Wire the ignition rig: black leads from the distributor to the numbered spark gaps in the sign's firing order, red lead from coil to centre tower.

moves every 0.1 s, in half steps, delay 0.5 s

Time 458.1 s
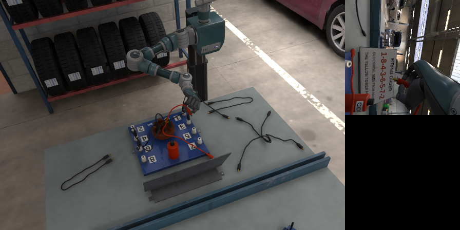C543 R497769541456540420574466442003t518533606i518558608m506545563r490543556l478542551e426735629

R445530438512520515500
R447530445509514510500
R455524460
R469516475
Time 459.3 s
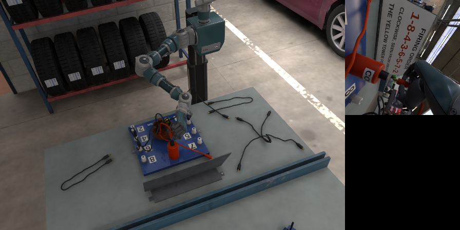C543 R472781515423535448555497417003t518533606i518558608m506545563r490543556l478542551e440736615

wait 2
R500506502504500499500
R498516500506500500500
R498518500
R500514500502500500500
R502508501
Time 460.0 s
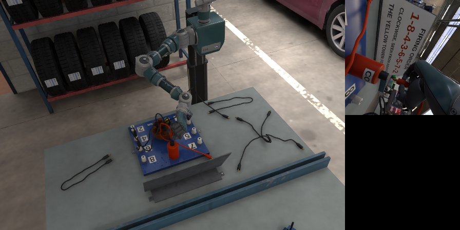C543 R473781515423535448555497417003t518533606i518558608m506545563r490543556l478542551e440737615

R501508504
R501506504e506482492
hold
hold
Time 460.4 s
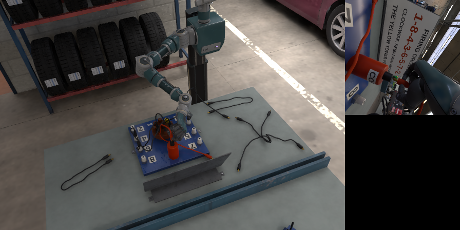C543 R472784514423537449555500417003t518533606i518558608m506545563r490543556l478542551e440737614

hold
R501504504
R499508504
R498514507
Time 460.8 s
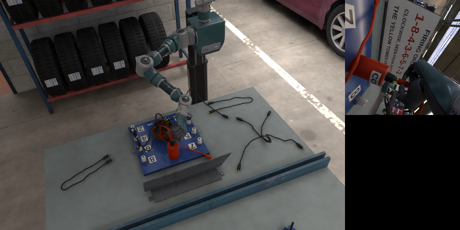C543 R472785514423537449555499417003t518533606i518558608m506545563r490543556l478542551e441737614

R495518512
R495524512
R497524511
R498526509
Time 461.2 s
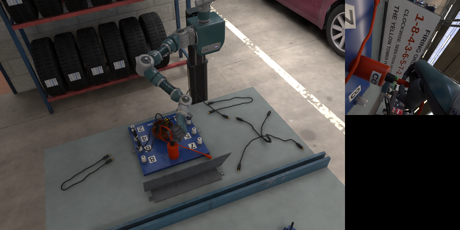C543 R472786514423537449555499417003t517533606i518558608m506545563r490543556l478542551e441735613

R497526505
R495526505
R492524508
hold
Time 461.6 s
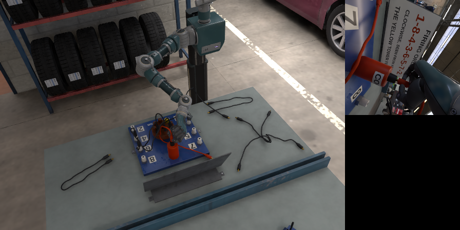C543 R472787515423537448555498417003t517534606i518559608m506545563r490543556l478542551e441736614

R494522508
hold
hold
R495510503
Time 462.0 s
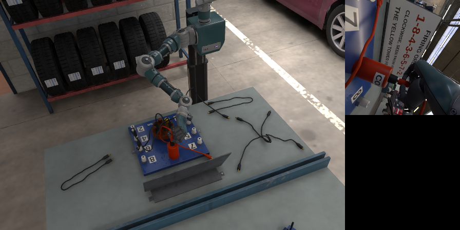C543 R472788515423537448555498417003t516534605i518559608m506545563r490543556l478542551e442737613

R494502500
R493510504
R492520510
R494524510
R493524506
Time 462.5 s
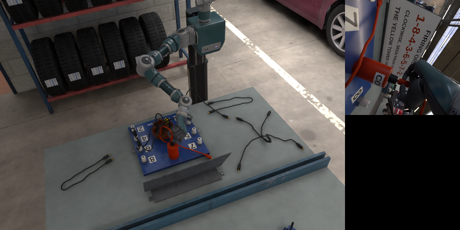C543 R472788515423537448555498417003t516534605i518559608m506545563r490543556l478542551e441737613

R491524504
R489524507
hold
R494522508
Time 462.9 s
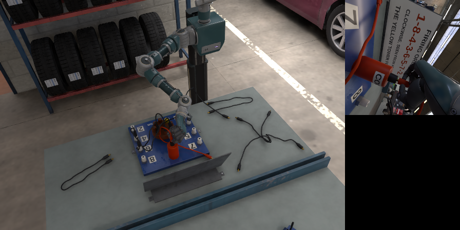C543 R472788515423538448555498417003t517534605i518559608m506545563r490543556l478542551e441737614

R496516507
hold
hold
R499506502
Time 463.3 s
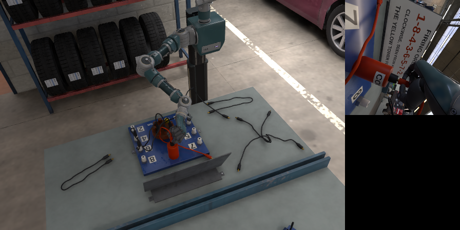C543 R472788514423538448555498417003t517535605i518559608m506545563r490543556l478542551e441737614

R500498500
R501496498
R500496498
hold
hold
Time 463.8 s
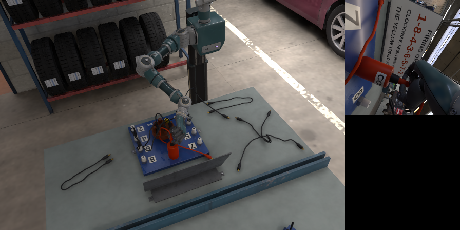C543 R472789514423538448555498417003t517535605i518559608m506545563r490543556l478542551e441737614

R498498500
R498500500t501512495i503487493
Rt500504498i501495498
Rt500499500i499500500
